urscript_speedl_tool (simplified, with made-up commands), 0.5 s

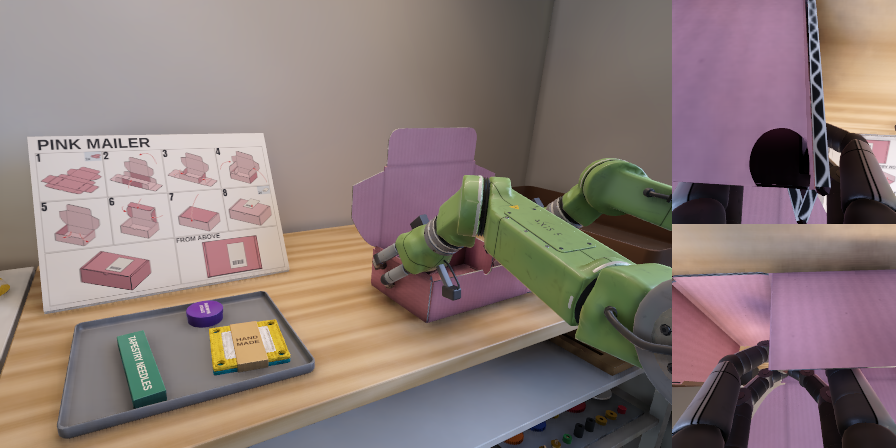R 331 300 784, -36 71 61, -87 -1 -50, 0, tips 18 -4 146, 18 9 145, -18 8 147, -18 -2 143. L 115 305 706, -33 67 67, -88 3 -46, 18, tips 18 17 144, 18 -18 145, -18 -9 142, -18 16 145. Base. Camera 353, 1 29 96, 100 -3 0

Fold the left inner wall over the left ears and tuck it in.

right: speedl(in_tool([0.000, 0.000, 0.000, 0.00, 0.00, 0.00]), a=5)
right: rq_move(255)
right: set_thumb([0.000, 0.000, 0.000])
right: set_index([0.000, 0.000, 0.000])
right: set_middle([0.000, 0.000, 0.000])
right: set_ring([0.000, 0.000, 0.000])
left: speedl(in_tool([0.002, 0.009, 0.008, -0.08, -0.06, 0.00]), a=5)
left: rq_move(251)
left: set_thumb([0.000, 0.000, 0.000])
left: set_index([0.000, 0.000, 0.000])
left: set_middle([0.000, 0.003, -0.002])
left: set_ring([0.000, 0.000, 0.000])
set_base([0.000, 0.000, 0.000])
